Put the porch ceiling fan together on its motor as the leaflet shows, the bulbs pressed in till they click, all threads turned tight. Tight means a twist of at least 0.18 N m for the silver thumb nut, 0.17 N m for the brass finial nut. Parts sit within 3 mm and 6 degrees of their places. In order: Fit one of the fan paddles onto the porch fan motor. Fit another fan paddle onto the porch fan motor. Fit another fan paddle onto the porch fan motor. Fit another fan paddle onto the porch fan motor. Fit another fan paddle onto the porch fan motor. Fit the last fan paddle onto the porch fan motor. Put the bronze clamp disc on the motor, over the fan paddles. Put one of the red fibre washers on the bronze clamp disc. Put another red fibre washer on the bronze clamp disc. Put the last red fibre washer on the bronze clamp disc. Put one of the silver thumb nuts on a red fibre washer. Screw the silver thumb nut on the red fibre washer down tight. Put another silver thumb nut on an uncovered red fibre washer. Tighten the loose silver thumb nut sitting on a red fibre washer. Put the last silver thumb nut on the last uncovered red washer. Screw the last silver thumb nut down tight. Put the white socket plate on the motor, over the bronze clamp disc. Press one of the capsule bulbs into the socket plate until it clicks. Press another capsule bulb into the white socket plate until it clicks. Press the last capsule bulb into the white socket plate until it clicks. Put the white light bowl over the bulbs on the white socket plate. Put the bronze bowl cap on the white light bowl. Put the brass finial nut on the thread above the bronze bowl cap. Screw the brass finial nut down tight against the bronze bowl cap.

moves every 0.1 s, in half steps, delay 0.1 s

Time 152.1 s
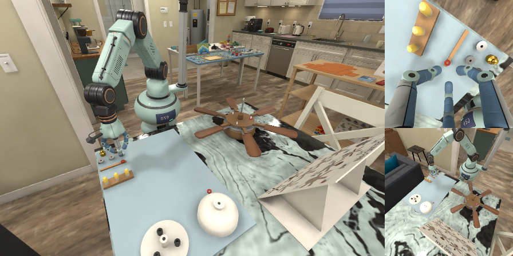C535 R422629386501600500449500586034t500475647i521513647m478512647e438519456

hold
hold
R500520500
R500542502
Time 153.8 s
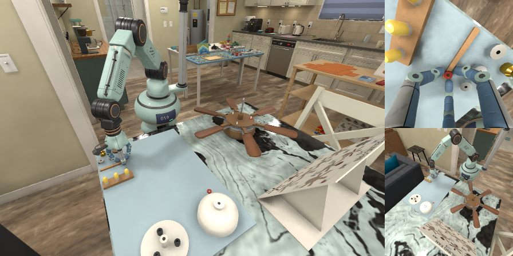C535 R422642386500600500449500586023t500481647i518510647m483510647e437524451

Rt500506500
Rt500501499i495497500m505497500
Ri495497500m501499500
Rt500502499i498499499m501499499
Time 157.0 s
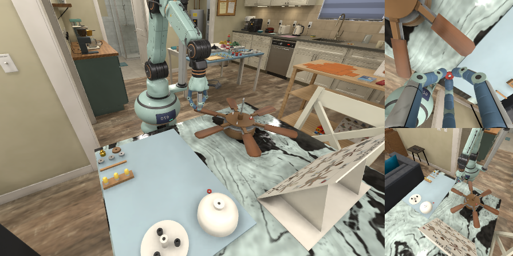C535 R509600433499600499425499433012t500487647i513508647m488507646e463496494

R603466556502440500500
R604466558501440498500
R603466556501442498500
R603468556502442500500
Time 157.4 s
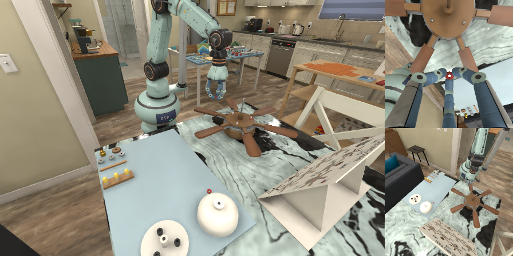C535 R531592446500600499462499407013t500487647i513507647m488508646e468497497

R603474554502442500500
R593496550502446500500
R577524542501456498500
R546554525501474498500
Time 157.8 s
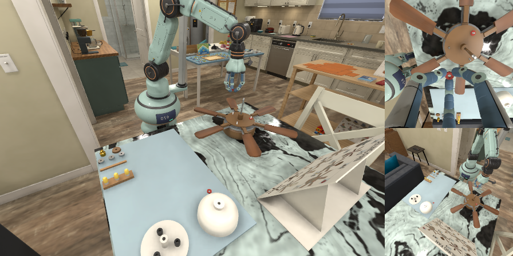C535 R552589457499600500503500400013t500487647i513507647m488508646e478501497

R517578508
R502588500500498498500
R500586500
R500572500
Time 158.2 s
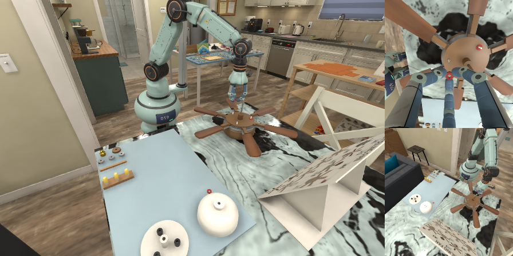C535 R556606459500600500511500401013t500487647i513507647m488508646e486505494

R500554500
R498530500
Ri492496496m506497498
R500500500
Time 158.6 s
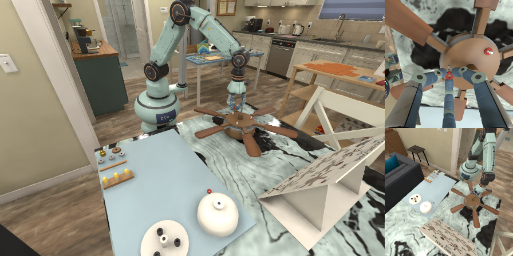C535 R556616459500600500511500401013t500487647i513507647m488508646e490508492

hold
hold
R500506500
R500514500
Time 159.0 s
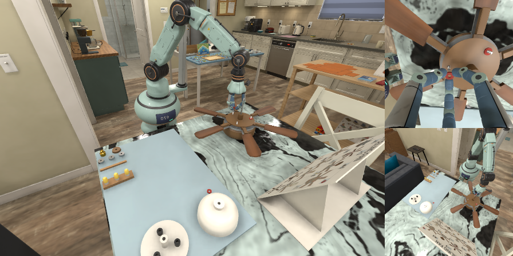C535 R556616459500600500511500401013t500487647i513508647m488508647e490508492

R500522500
R500524500
R500518500
R498512500
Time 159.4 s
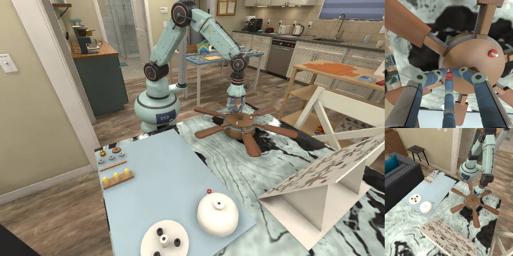C535 R556620459500600500511500401013t500487647i513508647m488508647e491509491

R500510500
R500510500
R500510500
R500508500
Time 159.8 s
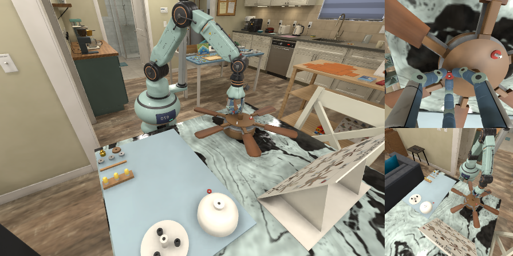C535 R556623459500600500511500401013t500487647i513508647m488508647e492510491

R500504500
hold
hold
Rt500503498i496497498m504498498
Rt500499500i499500500m501500500
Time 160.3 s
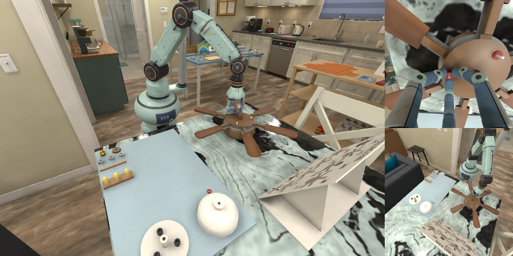C535 R556623459500600500511500401013t500487647i513508647m488508647e493511491

Rt500498500i502501500m498501500
Rt500496500i504502500m496502500
Rt500496500m496502500
Rt500496500
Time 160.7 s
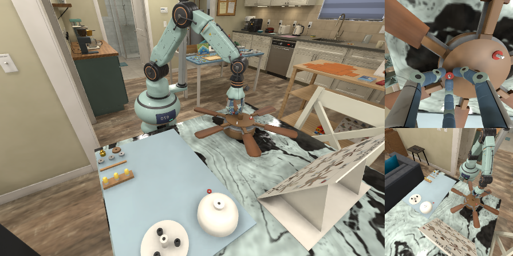C535 R556623459500600500511500401019t500483647i516510647m485509647e493511491

Ri500500499
Ri500499500
hold
Rm500499499
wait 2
R500490500t500501500
R500474500
